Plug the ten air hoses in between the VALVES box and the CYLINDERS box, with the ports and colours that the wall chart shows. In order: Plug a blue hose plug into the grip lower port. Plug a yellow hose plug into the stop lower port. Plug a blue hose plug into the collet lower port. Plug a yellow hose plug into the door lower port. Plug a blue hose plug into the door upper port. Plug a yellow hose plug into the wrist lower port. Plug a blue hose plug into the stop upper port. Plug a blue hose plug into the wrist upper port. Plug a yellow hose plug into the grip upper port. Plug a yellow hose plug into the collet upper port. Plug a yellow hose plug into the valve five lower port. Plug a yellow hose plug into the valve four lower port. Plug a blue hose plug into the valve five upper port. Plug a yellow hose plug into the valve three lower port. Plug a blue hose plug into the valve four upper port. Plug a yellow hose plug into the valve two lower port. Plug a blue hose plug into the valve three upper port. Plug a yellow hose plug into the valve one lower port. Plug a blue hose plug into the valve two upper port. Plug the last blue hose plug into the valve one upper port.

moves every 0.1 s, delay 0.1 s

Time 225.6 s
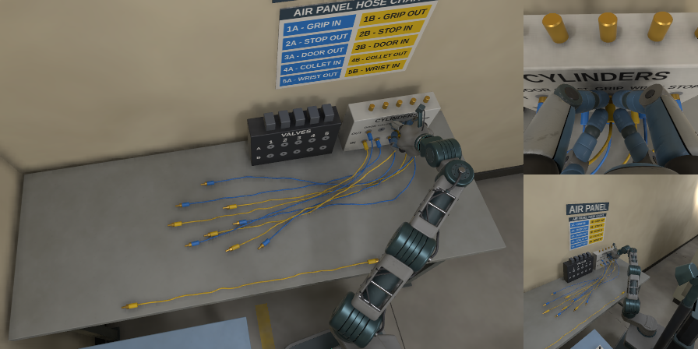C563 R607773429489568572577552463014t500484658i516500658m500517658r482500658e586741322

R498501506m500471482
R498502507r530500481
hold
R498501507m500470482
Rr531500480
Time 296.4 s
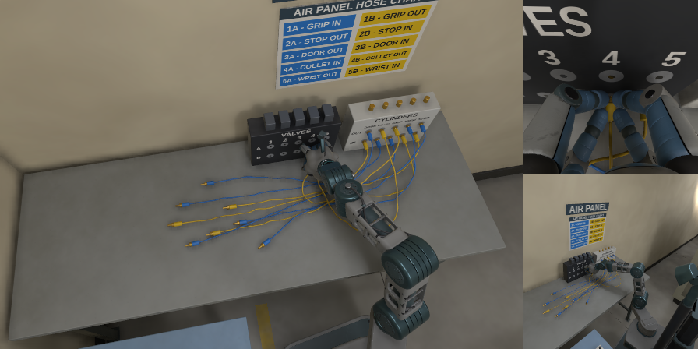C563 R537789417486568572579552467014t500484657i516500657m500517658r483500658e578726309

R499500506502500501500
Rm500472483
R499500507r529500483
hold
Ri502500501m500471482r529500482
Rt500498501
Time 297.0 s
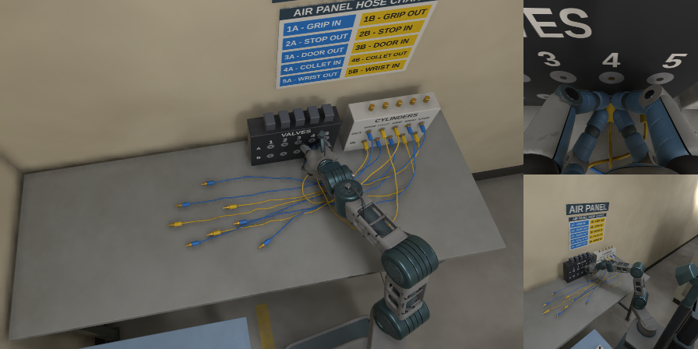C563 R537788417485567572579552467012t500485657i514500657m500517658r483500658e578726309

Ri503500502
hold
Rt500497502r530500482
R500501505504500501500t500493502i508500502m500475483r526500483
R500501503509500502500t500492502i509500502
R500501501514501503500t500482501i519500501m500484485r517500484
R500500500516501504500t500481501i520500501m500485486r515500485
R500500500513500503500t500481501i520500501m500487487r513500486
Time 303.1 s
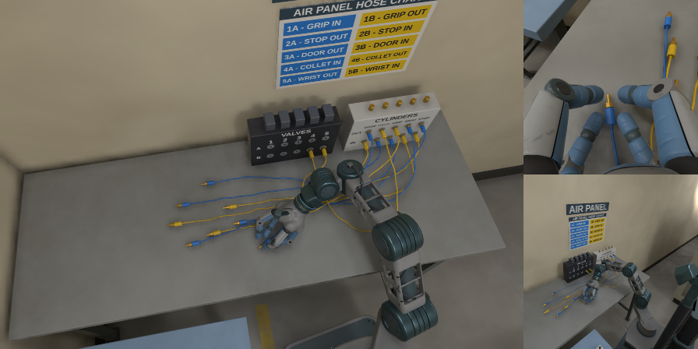C563 R498798345438568460502552585031t500475658i525500657m500525657r475500657e578739327

R500507500
R500504500t500506500i495500500r505500500
R501503500t500506500i495500500m500496501r505500500
R501503500t500506500i495500500m500501501r500500499
R500503500t500506500i495500500r499500500
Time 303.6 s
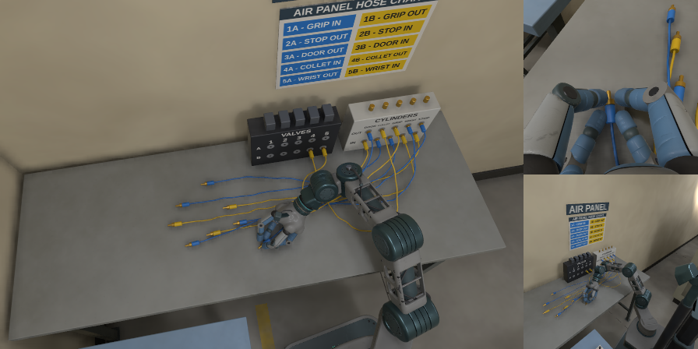C563 R498800345438568461502552586017t500484658i518500658m500520657r480500658e578739327

Rt500506500i495500500m500502500
Rt500506500i495500500
Rt500506500i495500500
Rt500505500i495500500
Rt500494500i502500500m500495501r504500501
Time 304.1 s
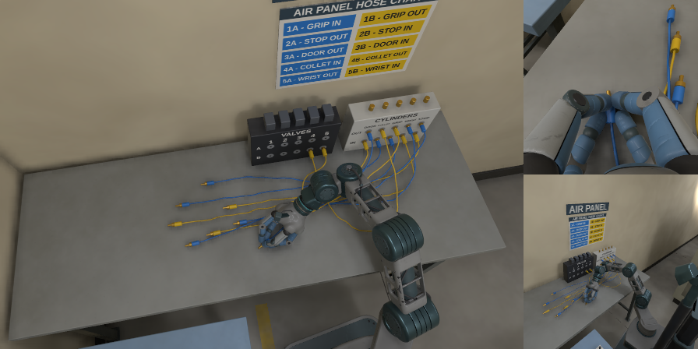C563 R498800345438568461502552586010t500491659i513500658m500520657r480500657e578739327

Rt500493499i503500499m500494501r505500501
Rm500493501r506500501
Rr506500499
Rm500493499
Rm500493498r507500498
Rm500492497r507500497
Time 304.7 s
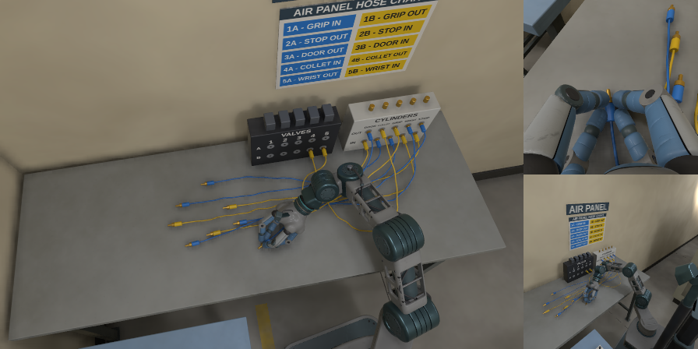C563 R499800345438568461502551586015t500484658i516500657m500519660r481500660e579739327

Rm500492496r508500497
Rm500491496r508500496
Rr509500496
Rm500490495r509500495
Rr510500495
hold
Rm500489495r511500495
Rm500489494
Rm500488494r512500494
R499502500
Rm500487494r512500494
Rr513500494
R499500500m500486494
R499498499m500486493r514500493
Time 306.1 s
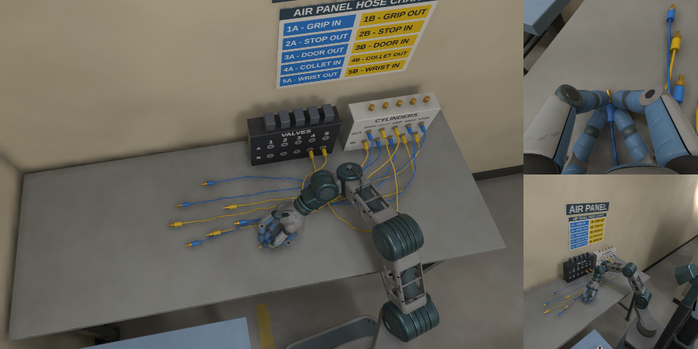C563 R498800345438568461502552586015t500484658i516500657m500518658r482500658e578739327

R499494499m500485493
R500490500
R502488502500502500500m500484492r515500493
R505487505500506500500
R511485511500512500500m500483492r516500492
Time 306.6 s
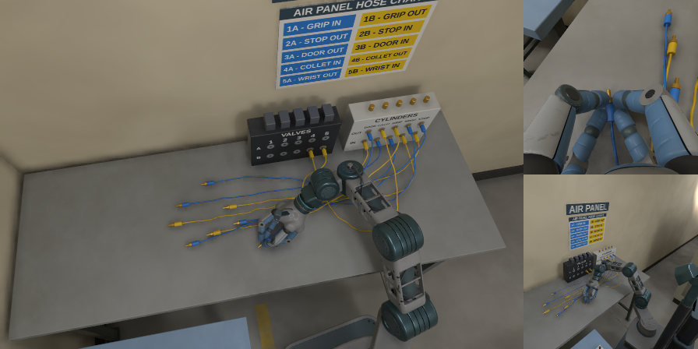C563 R499796345438568462505552585015t500484658i516500657m500518658r482500658e580737325

R519484519500519500500
R526483525500524500500m500482491r517500492
R529483530500528500500
R529485531500529500500m500482491r518500491
R529487530500530500500e526488466
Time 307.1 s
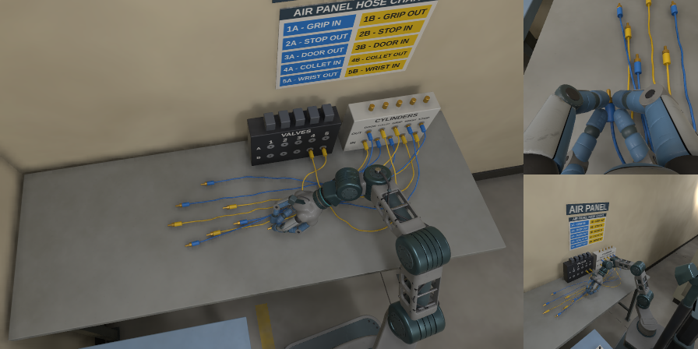C563 R510788358428568489538552577015t500484658i516500657m500518658r482500658e593729311

R528488530500530500500m500481490
R527488529501530500500r519500490
R525489529501530499500m500480490
R526489529501531499500
R525490530500531500500m500479489
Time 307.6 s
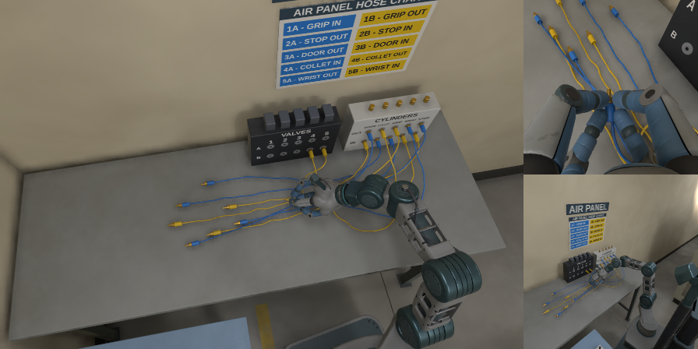C563 R525781375433568529573552545015t500484658i516500657m500518658r482500658e601724295

R524490530500530500500r520500489
R524490531500530499500
R523491533501530499500m500479489r521500489
R523491535501531499500m500478488
R523491537500531499500r521500488
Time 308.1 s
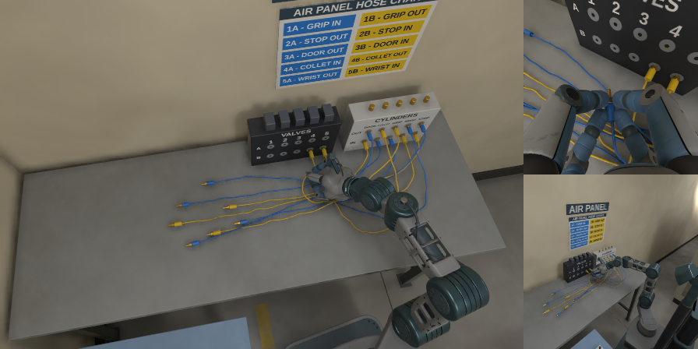C563 R539776393458568560585552501015t500484658i516500657m500518658r482500658e598723291

R521492537500529499500
R517494535501525499500m500477488r522500488
R511496530501520499500m500477487
R505498523501514499500r522500488
R500500514501509500500m500476487
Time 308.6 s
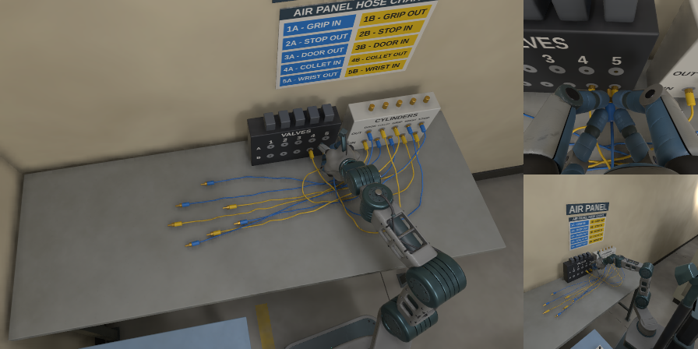C563 R549773411488569572578552463014t500484658i516500657m500518658r483500658e587724300

R499500506500504500500r522500487
Rm500476486r523500487
Rm500475486
hold
R499500500
Rm500474485r524500486
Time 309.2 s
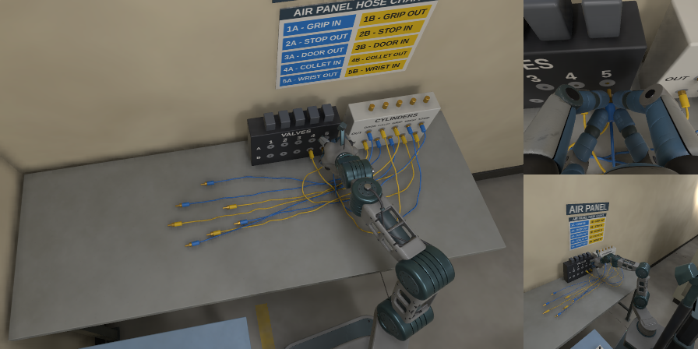C563 R550773413492569572575551459014t500484658i516500657m500518658r483500658e585724302

R499501501501501500500
R498502502501502500500
R496502503501503500500m500481489r519500490
R497501504m500501500r500500501
R499500504m500506502r495500502
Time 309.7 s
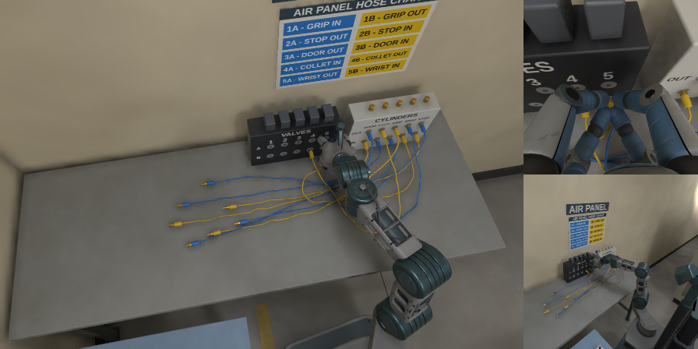C563 R548774415494568573574552458006t500484658i516500657m500509654r490500655e583725303

R500500504m500507503r494500502
R499500505m500506502
R498499506r497500501
R499499505m500502501
hold
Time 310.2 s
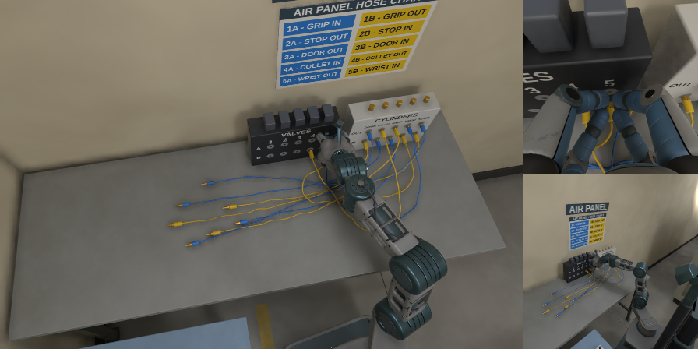C563 R548773417494568573574552458013t500484658i516500657m500517657r484500657e582725305

Rm500499500r500500501
Rm500499500
R500500500r501500500
hold
hold
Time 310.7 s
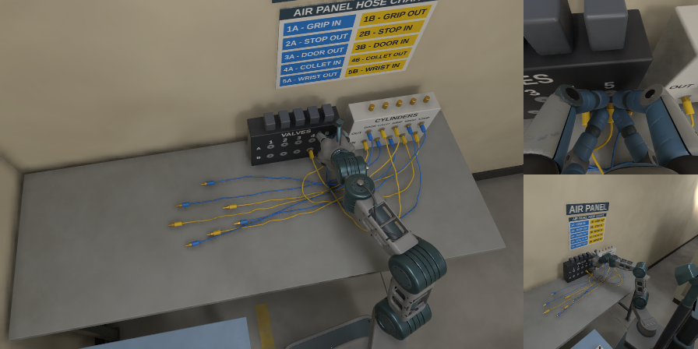C563 R548773417494568573574552458013t500484658i516500657m500516657r484500658e582725305

R500499501
R500499502
R500499502
R499499502t500499500m500501500r499500500
R499499502t500488500i511500500m500511500r488500500
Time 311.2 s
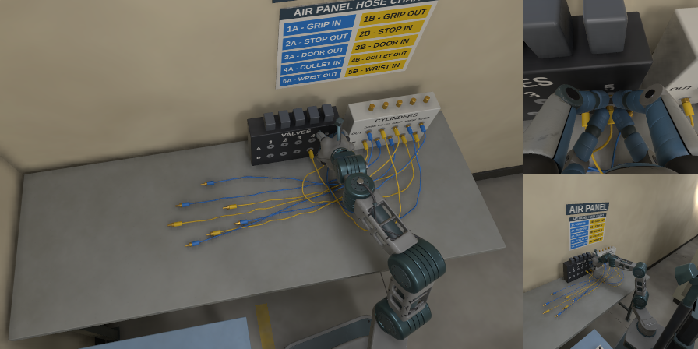C563 R548773418494568573574552458013t500484658i516500657m500516657r484500658e582725306

hold
Rt500489500
R500500501500500500500t500490501i505500500
Rt500491502i504500500m500502500
R499500502t500491502
Rt500490503
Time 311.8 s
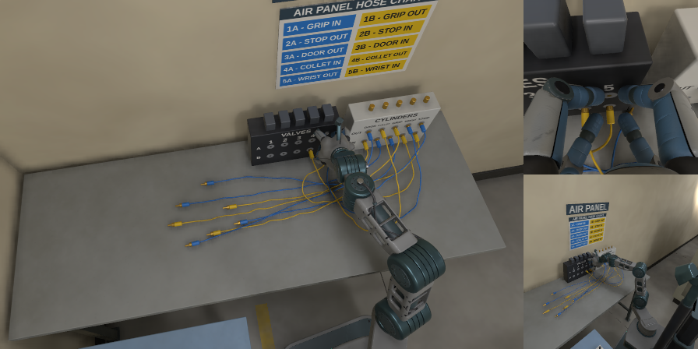C563 R548773418495568573574552457032t500476655i527500657m500527657r472500658e582725306

Ri503500501
Rt500489504
Rt500496502i498500500m500496499r504500499
Rt500500501i493500497m500491496r509500496
R498498502t500504499i487500495m500487494r514500494
R500495497r511500495
R502490491499500500500t500493503i506500503m500507503r493500503
R503482484495500500500t500493503i510500504
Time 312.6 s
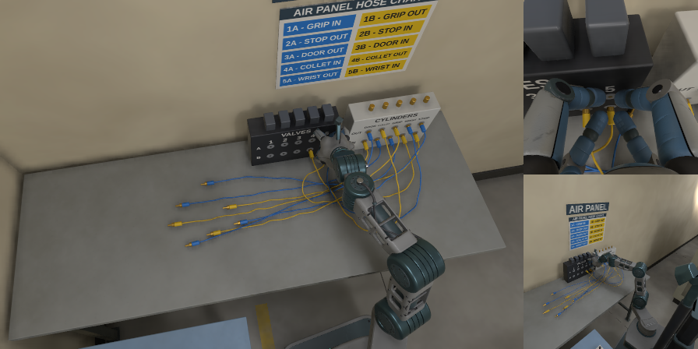C563 R548772417495568573574552457018t500479655i517500653m500516652r485500653e582725305

R502485488495500500500t500494502
R500494495
hold
R500499500
R502494496498500500500
